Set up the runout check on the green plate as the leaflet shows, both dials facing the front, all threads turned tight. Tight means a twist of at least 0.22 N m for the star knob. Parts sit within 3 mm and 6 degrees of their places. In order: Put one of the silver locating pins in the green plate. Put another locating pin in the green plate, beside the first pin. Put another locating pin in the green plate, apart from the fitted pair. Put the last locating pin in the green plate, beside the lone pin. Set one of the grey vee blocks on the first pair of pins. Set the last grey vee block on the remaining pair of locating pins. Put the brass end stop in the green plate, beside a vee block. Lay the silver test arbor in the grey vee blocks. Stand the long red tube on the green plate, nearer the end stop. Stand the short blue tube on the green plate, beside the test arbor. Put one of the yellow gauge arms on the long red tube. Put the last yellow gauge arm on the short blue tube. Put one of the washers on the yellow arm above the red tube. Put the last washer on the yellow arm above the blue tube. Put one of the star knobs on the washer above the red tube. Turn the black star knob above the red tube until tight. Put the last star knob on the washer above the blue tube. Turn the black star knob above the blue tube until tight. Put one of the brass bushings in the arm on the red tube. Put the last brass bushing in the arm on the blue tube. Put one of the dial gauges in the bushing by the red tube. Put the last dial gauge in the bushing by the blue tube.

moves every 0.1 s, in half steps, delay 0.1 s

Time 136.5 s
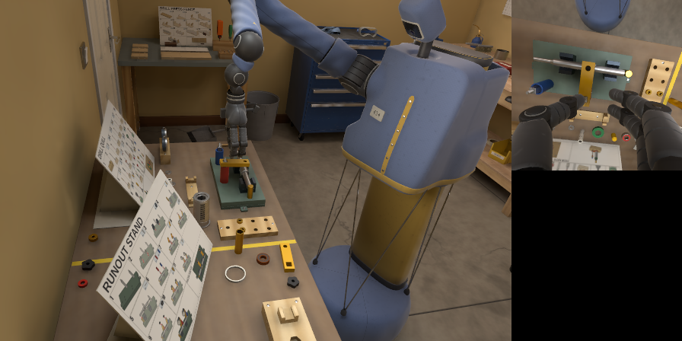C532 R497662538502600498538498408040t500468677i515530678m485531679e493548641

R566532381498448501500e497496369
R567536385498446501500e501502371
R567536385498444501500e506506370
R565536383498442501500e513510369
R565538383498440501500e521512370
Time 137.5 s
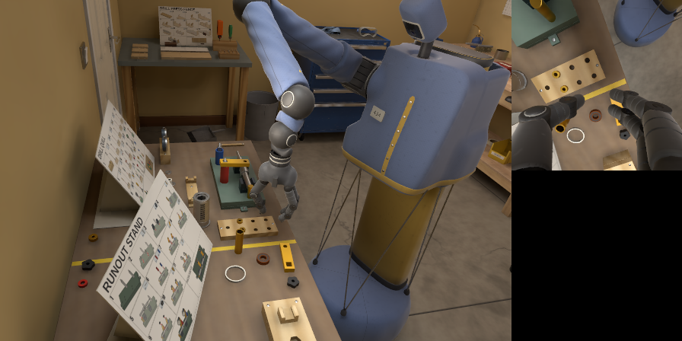C532 R533683471501600501599500490041t500468677i515531678m485531679e507551567

R549550411498466501500e539536405
R535552436497478500500e525540429
R519554467497488500500
R507544487
R502520496
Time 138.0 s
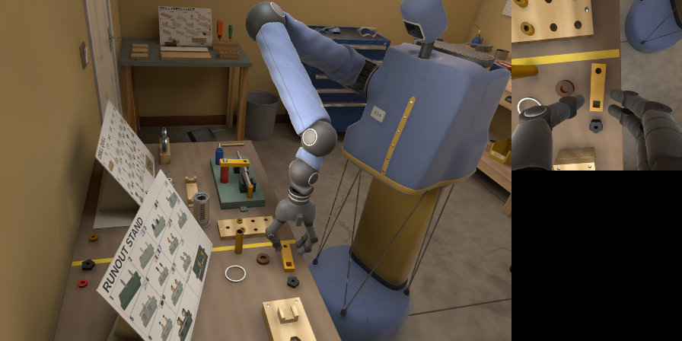C532 R541696457500600501600500509041t500468677i515531678m485531679e513560550

R501502502498500501500
hold
hold
R502506496
R502514493498500501500
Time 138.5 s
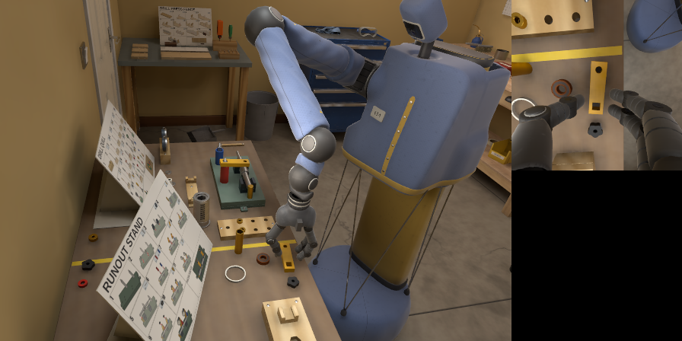C532 R541698457500600500600500509041t500468677i515531678m485531679e513560549

R503522495
R504524499
R503520500
R501512502
hold
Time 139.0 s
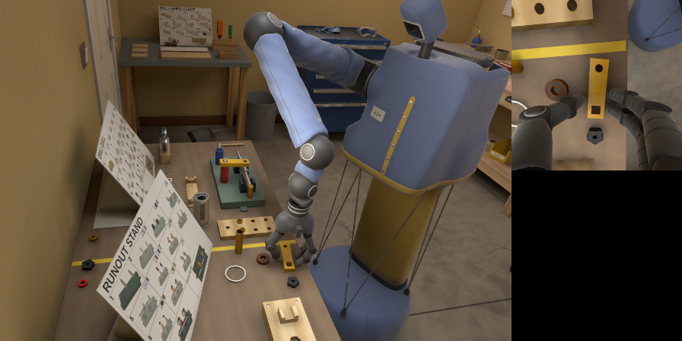C532 R541704456500600500600500509041t500468677i515531678m485531679e512564548

hold
hold
Rt500509500i500491500m500491500
Rt500502499i500498499m500498499
Rt500507498i500495498m500494498
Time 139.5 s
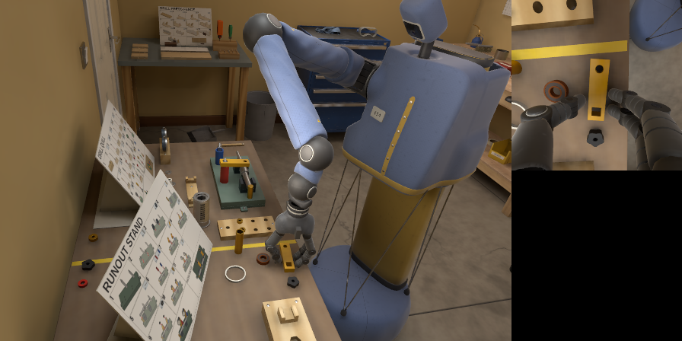C532 R541704456500600500600500509032t500472676i515526678m485527678e512564548

Rt500505500i500495500m500494500
Rt500503501i500497501m500496501
Rt500499500i500501500m500501500
Rt500505497i500497498m500497498
Rt500511495i500493497m500492496
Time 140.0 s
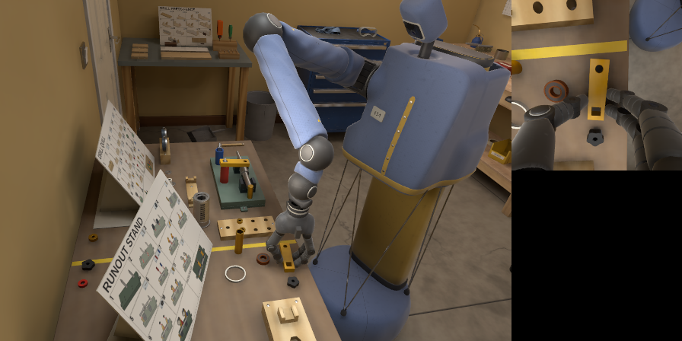C532 R541704456500600500600500509028t500475676i515525677m485525678e512564548

Rt500513496i500491498m500490497
Ri500490497
Rm500490497
Rt500512496
hold
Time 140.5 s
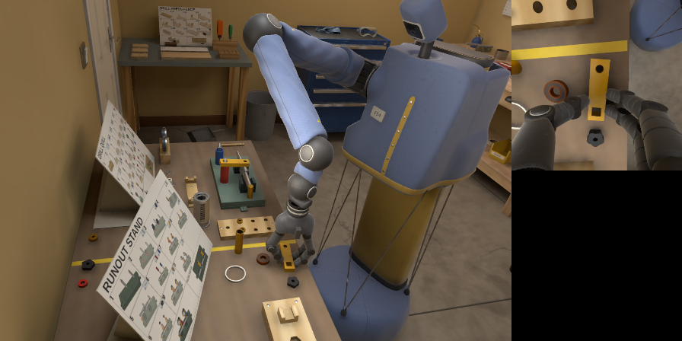C532 R541704456500600500600500509025t500477676i515524677m485524677e512564548

R503486500
R503466500e507480505
R498444510500502500500e503464520
R491428528500506500500
R479422553500514500500
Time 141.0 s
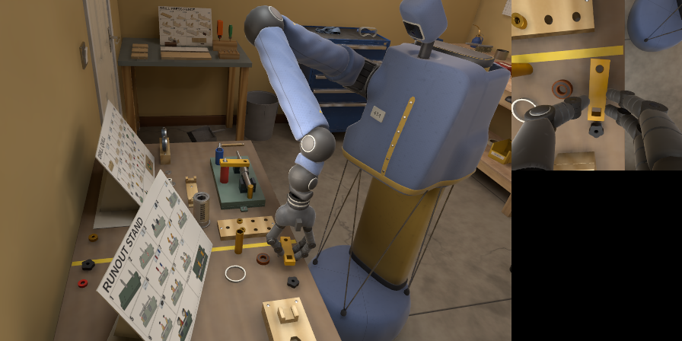C532 R540692460499600499600501505025t500477676i515524677m485524677e512557553

R466424579502522499500
R455436598502528499500e460464604
R451450608502532499500e458472613
R451458614502536499500e457482616
R449460615502538499500e461486621
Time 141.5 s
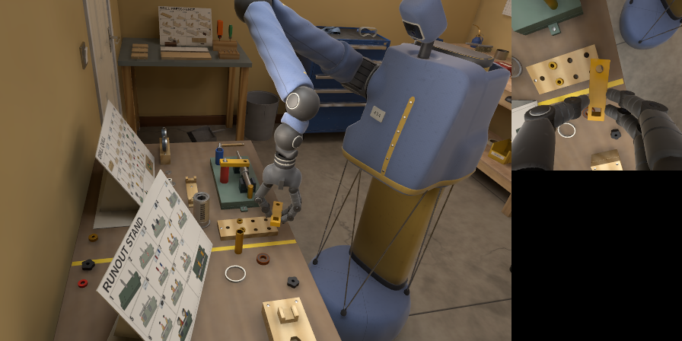C532 R527677488500600499597500477025t500477676i515524677m485524677e501547583

R449462615503540500500e467488622
R451462614503542500500e472492625
R451460614502544499500e479496627
R450460617502544499500e486496629
R450462617503544500500e490500628
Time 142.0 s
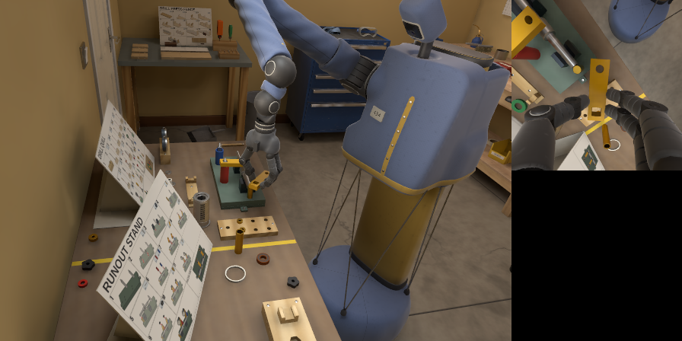C532 R514668516500600498583499444025t500477676i515524677m485524677e495545618

R449462615503544500500e496504629
R449462615503544500500e502508630
R449466615502544499500e507512627
R447476617502542499500e511520625
R447488619503540500500e511532622
